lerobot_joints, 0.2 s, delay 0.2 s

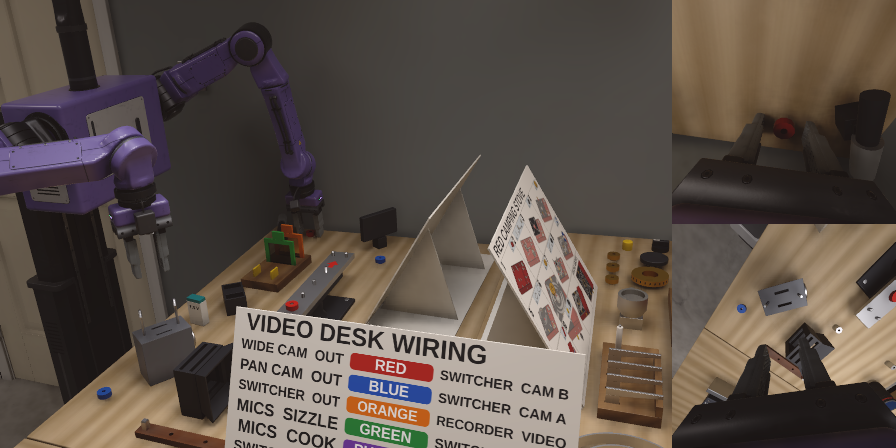R joints 125 78 59 118 -48 -109 112, 431 -340 251, 0 0 -100, 63 78 0, 39. L joints 122 8 -13 113 -17 -8 97, 396 383 18, 0 16 -99, -100 1 0, 50. Torso joints 806. Base. Camera 1196 -1230 755, -38 85 -37, 92 38 -8
{"right_j1.pos": 125.0, "right_j2.pos": 77.7, "right_j3.pos": 58.7, "right_j4.pos": 117.9, "right_j5.pos": -47.5, "right_j6.pos": -108.7, "right_j7.pos": 111.8, "right_grip.pos": 41, "left_j1.pos": 121.9, "left_j2.pos": 8.3, "left_j3.pos": -12.9, "left_j4.pos": 113.1, "left_j5.pos": -16.9, "left_j6.pos": -7.9, "left_j7.pos": 96.6, "left_grip.pos": 53, "t1.pos": 806.0, "forward.pos": 0.0, "left.pos": 0.0, "turn_left.pos": 0.0}

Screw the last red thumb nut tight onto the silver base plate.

{"right_j1.pos": 125.0, "right_j2.pos": 77.7, "right_j3.pos": 58.7, "right_j4.pos": 117.9, "right_j5.pos": -47.5, "right_j6.pos": -108.7, "right_j7.pos": 111.8, "right_grip.pos": 41, "left_j1.pos": 121.8, "left_j2.pos": 8.3, "left_j3.pos": -12.9, "left_j4.pos": 113.0, "left_j5.pos": -16.9, "left_j6.pos": -7.8, "left_j7.pos": 96.6, "left_grip.pos": 14, "t1.pos": 806.0, "forward.pos": 0.0, "left.pos": 0.0, "turn_left.pos": 0.0}
